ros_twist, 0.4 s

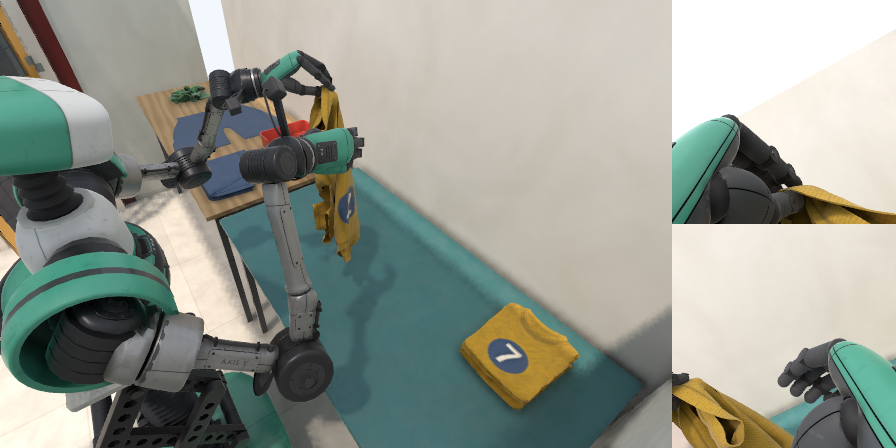R 468 -75 1388, 39 84 -38, 90 -43 -1, 62, tips 15 8 124, 21 85 126, 4 84 125, -12 84 122, -28 87 110. L 541 44 1429, 79 -37 -50, -45 21 -87, 0, tips 16 -39 125, 22 -53 126, 4 -49 127, -12 -47 122, -27 -49 109. Base. Camera 146 -614 1717, 40 64 -66, 84 -54 -2

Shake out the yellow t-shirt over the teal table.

right_twist: {linear: {x: 0.016, y: 0.076, z: -0.006}, angular: {x: 0.00, y: 0.00, z: 0.00}}
right_gripper: {position: 0.046}
right_thumb: {thumb_x: 0.000, thumb_y: 0.015, thumb_z: 0.000}
right_index: {index_x: 0.000, index_y: -0.007, index_z: 0.000}
right_middle: {middle_x: 0.000, middle_y: -0.013, middle_z: 0.000}
right_ring: {ring_x: 0.000, ring_y: -0.013, ring_z: 0.000}
right_little: {little_x: 0.000, little_y: -0.015, little_z: 0.000}
left_twist: {linear: {x: 0.000, y: 0.000, z: 0.000}, angular: {x: 0.00, y: 0.00, z: 0.00}}
left_gripper: {position: 0.000}
left_thumb: {thumb_x: 0.000, thumb_y: 0.000, thumb_z: 0.000}
left_index: {index_x: 0.000, index_y: 0.000, index_z: 0.000}
left_middle: {middle_x: 0.000, middle_y: 0.000, middle_z: 0.000}
left_ring: {ring_x: 0.000, ring_y: 0.000, ring_z: 0.000}
left_little: {little_x: 0.000, little_y: 0.000, little_z: 0.000}
cmd_vel: {linear: {x: 0.000, y: 0.000}, angular: {z: 0.000}}
